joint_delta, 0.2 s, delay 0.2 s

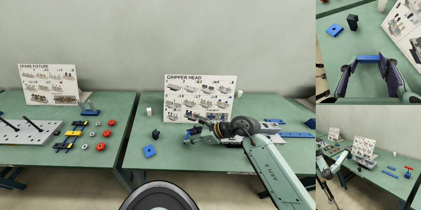R joints 111 75 -77 127 -66 81 -45, 549 -154 59, 31 56 -77, 88 -48 0, 55. Torso joints 620. Base. Head 1 41. Camera 240 2 538, 76 2 -65, 2 -100 0

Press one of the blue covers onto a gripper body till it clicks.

R492514525496523507511491
